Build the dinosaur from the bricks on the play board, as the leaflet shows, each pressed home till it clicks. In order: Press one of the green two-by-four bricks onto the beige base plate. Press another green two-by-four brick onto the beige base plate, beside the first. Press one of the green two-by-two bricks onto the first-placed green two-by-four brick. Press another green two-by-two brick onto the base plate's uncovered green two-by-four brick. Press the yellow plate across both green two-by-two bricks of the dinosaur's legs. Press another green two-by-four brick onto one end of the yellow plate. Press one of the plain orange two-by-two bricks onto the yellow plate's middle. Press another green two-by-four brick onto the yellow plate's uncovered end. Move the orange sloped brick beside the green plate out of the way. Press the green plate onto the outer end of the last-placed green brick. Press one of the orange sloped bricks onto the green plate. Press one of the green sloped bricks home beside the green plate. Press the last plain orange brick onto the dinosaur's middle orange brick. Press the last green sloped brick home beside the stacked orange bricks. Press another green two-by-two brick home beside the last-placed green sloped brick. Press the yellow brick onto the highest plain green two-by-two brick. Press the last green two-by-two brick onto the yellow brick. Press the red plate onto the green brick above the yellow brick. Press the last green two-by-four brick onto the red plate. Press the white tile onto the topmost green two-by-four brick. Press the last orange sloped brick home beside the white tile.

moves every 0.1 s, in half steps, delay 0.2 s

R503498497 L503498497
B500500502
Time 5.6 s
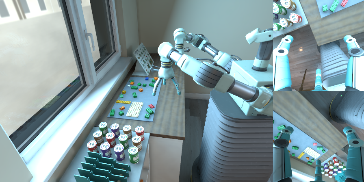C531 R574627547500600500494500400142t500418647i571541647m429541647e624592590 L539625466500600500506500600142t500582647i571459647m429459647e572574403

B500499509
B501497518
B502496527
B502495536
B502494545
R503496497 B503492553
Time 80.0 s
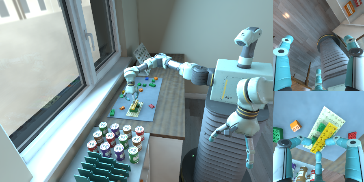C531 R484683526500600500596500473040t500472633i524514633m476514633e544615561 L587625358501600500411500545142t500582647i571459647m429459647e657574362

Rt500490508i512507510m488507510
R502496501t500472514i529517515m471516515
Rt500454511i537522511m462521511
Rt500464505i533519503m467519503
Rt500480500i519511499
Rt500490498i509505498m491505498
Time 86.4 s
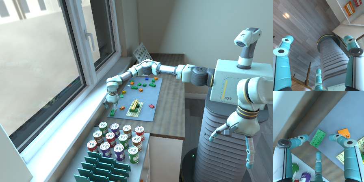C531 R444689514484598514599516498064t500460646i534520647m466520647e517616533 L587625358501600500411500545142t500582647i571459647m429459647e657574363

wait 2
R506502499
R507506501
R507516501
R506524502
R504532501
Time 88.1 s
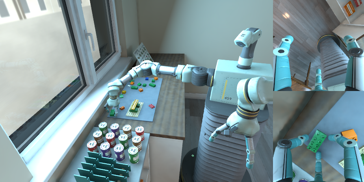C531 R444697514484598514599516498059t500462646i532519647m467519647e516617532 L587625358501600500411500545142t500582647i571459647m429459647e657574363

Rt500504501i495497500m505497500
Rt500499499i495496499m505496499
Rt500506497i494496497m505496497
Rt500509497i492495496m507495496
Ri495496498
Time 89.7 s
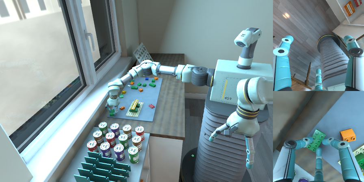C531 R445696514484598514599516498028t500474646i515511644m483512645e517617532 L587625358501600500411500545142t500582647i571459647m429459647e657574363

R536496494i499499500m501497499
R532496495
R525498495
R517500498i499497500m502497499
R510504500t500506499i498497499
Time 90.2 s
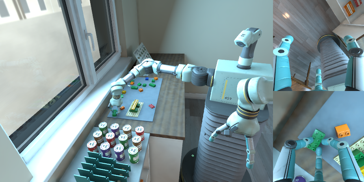C531 R450696513484598514599517498025t500475646i514510644m485511645e519615536 L587625358501600500411500545142t500582647i571459647m429459647e657574363

Rt500505499i499498500
hold
hold
hold
R502498501500500500500
hold
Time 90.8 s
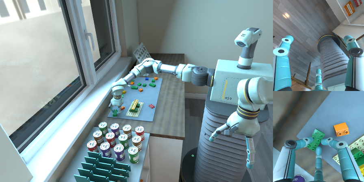C531 R452696513483598514598517498024t500474646i513509644m486510644e520615537 L587625358501600500411500545142t500582647i571459647m429459647e657574363

hold
Rt500506498
R503496500500500500500t500507498i499498499m502497499
Rt500508497i497497498m503496498
Rt500506498i499498499m501497499
Rt500505498i500498499m500498499
Rm500498500
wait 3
Rt500504499m501498499
Rt500500499i504501501m497500500
Rt500492501i512506502m488505502
Rt500486502i518509503m482509503
R502496501t500486502i516508502m484508502
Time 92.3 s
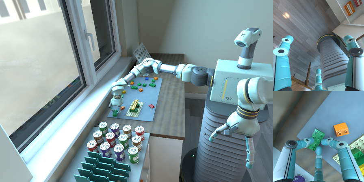C531 R452696513483598514598518497022t500477645i514509644m486510644e520615538 L587625358501600500411500545142t500582647i571459647m429459647e657574363

Ri510505501
Rt500497500m496502500
hold
Rt500498500i502502500m498501500
hold
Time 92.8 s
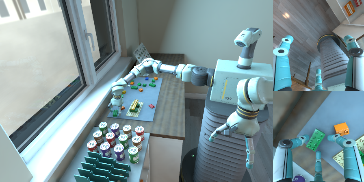C531 R451696513483598514598517498060t500462647i533518647m467519647e520615538 L587625358501600500411500545142t500582647i571459647m429459647e657574363

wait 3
R506490499
R506482499500500497500
R506468499
R506456499
R504460501497500497500
R503470503494500492500
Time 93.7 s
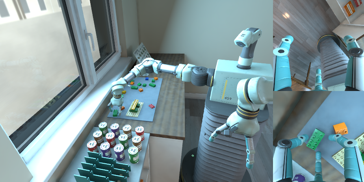C531 R452694513484598514599517498063t500460647i534520647m466520647e520615538 L587625358501600500411500545142t500582647i571459647m429459647e657574363

R501484506489500486500
R498492509482500478500
R498496509481500476500
R499496507481500479500
R501498506486500486500
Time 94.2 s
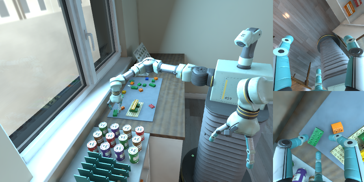C531 R452690513490599509599510497063t500460647i534520647m466520647e520614537 L587625358501600500411500545142t500582647i571459647m429459647e657574363

hold
R502500501
hold
hold
hold
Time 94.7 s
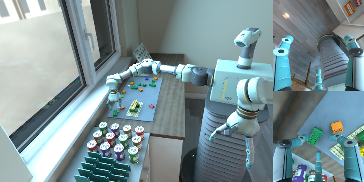C531 R452690514500600500600500496063t500460647i534520647m466520647e518615534 L587625358501600500411500545142t500582647i571459647m429459647e657574363

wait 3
R499496502
R493498502500498500500
R493508502
R496520502
R500530500
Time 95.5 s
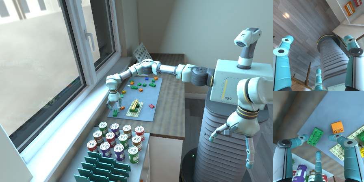C531 R451690514500600500600500497063t500460647i534520647m466520647e518615534 L587625358501600500411500545142t500582647i571459647m429459647e657574363

R502536501
R502530501
R503524503
hold
hold
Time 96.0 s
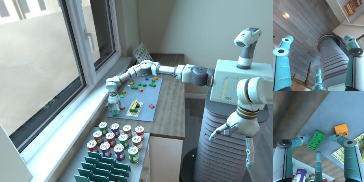C531 R450696514500600500600500497063t500460647i534520647m466520647e516616531 L587625358501600500411500545142t500582647i571459647m429459647e657574363

hold
Rt500505500i496497500m504498500
Rt500513500i490494500m511494500
Rt500513500i490494500
Rt500512500i489494500m511494500
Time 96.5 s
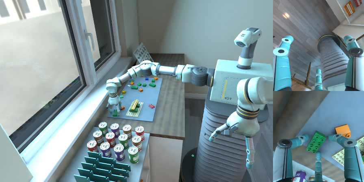C531 R450698514500600500600500497062t500461647i533520647m466519647e516617531 L587625358501600500411500545142t500582647i571459647m429459647e657574363

Rt500502499i499499499m501499499
Rt500511495i489492494m511492494
Rt500521490i479485487m522485487
Rt500528487i473481483m528481483
R503496500t500526487i478483485m522483485
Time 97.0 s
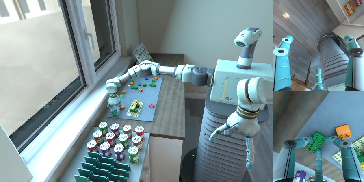C531 R450698514500600500600500497040t500471647i523515646m477515646e516617531 L587625358501600500411500545142t500582647i571459647m429459647e657574363

Rt500527487i488484491m512484491
Ri493484493m507483493
Ri494483493m506483493
hold
Ri494482493m505481493
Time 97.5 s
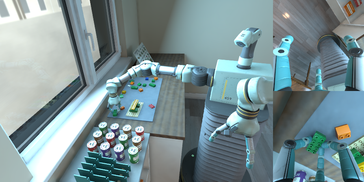C531 R450698514500600500600500497023t500472647i507513640m494513640e516617531 L587625358501600500411500545142t500582647i571459647m429459647e657574363

hold
R504494501i495481493m504481493
R506482499
R513464500499502502500t500527486i497481493
R534432499499506502500m503480492
R564404501500512503500e550478575
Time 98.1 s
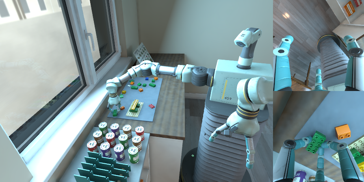C531 R450697514500600500600500497022t500472647i507513640m493513641e516617531 L587625358501600500411500545142t500582647i571459647m429459647e657574363

R601396500501520506500i498481494m502481493
R631404501502526507500
R648432502502530510500
R651460499501532508500t500529486i499481495m501481494
R631486498502528507500e581496571
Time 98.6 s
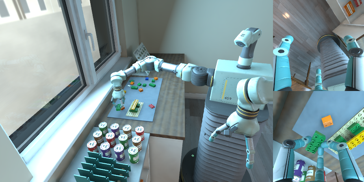C531 R462683514498600501599502489022t500470646i507512640m493512640e526612545 L587625358501600500411500545142t500582647i571459647m429459647e657574363

R602504498499522504500i500481495m500480495e560508549
R565518499
R537526499t500528487i489486490m511486490
R517522501
hold
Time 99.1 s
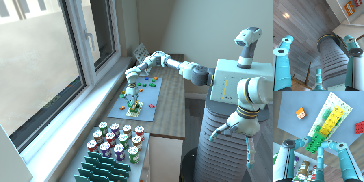C531 R484679514493600502596508473022t500470647i507512641m493512641e541610559 L587625358501600500411500545142t500582647i571459647m429459647e657574363

hold
hold
R503498500
hold
hold
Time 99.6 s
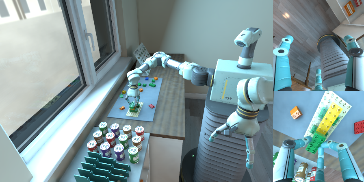C531 R486683514493600502596507472022t500471646i506512640m494512640e542612560 L587625358501600500411500545142t500582647i571459647m429459647e657574363

R503500500503500500500
R503504500
R504506501
R504508501503498500500
R504508501
R504510501
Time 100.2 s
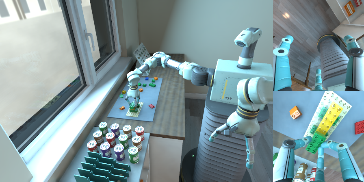C531 R486684514493600503596507472022t500471646i506512640m494512640e541612559 L587625358501600500411500545142t500582647i571459647m429459647e657574363

R503510500
R503510500
R503512500
R502516501
R502520501
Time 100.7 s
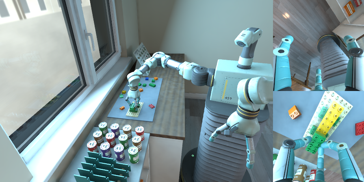C531 R486685514493600504596508473022t500471646i506512640m494512640e541612559 L587625358500600500411500545142t500582647i571459647m429459647e657574363

R502522501
R503524503
R503526503
hold
hold
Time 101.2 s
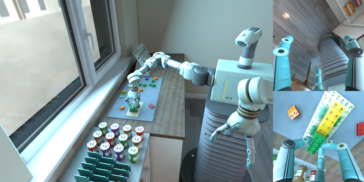C531 R486686514492600504596508473022t500471646i506513639m494513640e541612559 L587625358500600500411500545142t500582647i571459647m429459647e657574363

hold
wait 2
R502508501t500524490i491491494m509490494
R502500501t500513496i502497501m498497501
R503494500t500499500i515505506m485505506
R504492501t500497501i518506507m482506507
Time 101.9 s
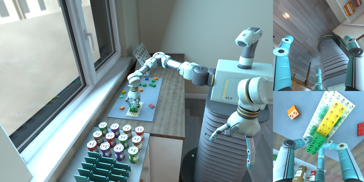C531 R486687514492600504596509473023t500472646i506514639m494513640e540612559 L587625358500600500411500545142t500582647i571459647m429459647e656574363

Rt500491501i524508506m476508506
Rt500491500i518502502m482502502
Rt500495500i509499500m491499500
Rt500499500i502498500m498498500
R502496501t500502500i499499500m501499500
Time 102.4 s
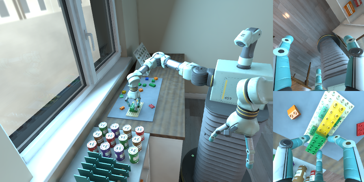C531 R486686514493600504596507473058t500463646i531520647m469520647e541612559 L587625358501600500411500545142t500582647i571459647m429459647e657574363

R502494501
R502478501t500501500
R505460507t500503500i497498500m503498500
R508440528500492500500t500505499i493496498m507496498e521478512
R513432557500484500500t500502500i498499500m502499500e538474523
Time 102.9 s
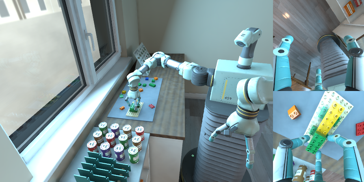C531 R486686514494600504596507473057t500464646i532518647m469518647e541611559 L587625358501600500411500545142t500582647i571459647m429459647e657574363

R521444600500470497500t500506499i492495498m508495498e565468538
R528464636501460496500t500499501i501501501m498501501e578470543
R534482664499452494500i502501501m498501501e590470545
R535492676499448494500e586476540
R535496681499446494500t500499500e577480532
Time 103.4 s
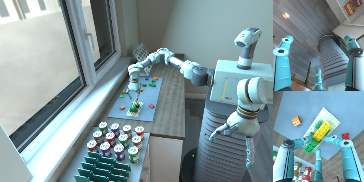C531 R489676528494600503599506487045t500469646i526515646m474515646e549606564 L587625358501600500411500545142t500582647i571459647m429459647e657574363

R536496684501446496500e565484525
R537496685501444496500
R537498685501444496500
R537504682498444496500
R536516677500446497500e506514505
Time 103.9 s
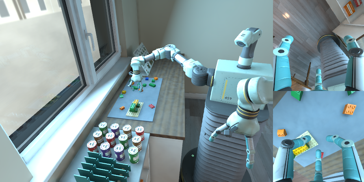C531 R495676562498600501598502521049t500467647i528516647m472516647e564602570 L587625358501600500411500545142t500582647i571459647m429459647e657574363

R531544655500454497500e495542503
R528570624500462497500
R519578580
R512568546501486498500
R505544519
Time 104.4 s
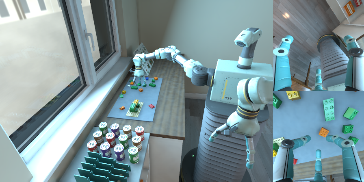C531 R500682592500600499587500550049t500467647i528516647m472516647e566606572 L587625358501600500411500545142t500582647i571459647m429459647e657574363

R502522507502496501500
hold
hold
hold
hold
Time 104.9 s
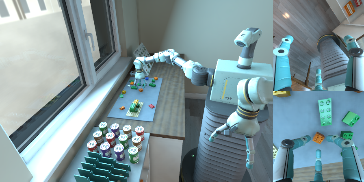C531 R501690596500600500584500554049t500467647i528516647m472516647e564612571 L587625358501600500411500545142t500582647i571459647m429459647e657574363

hold
R501510498500502500500
R503522497
R503534497
R503538500
R503534500
R502526501
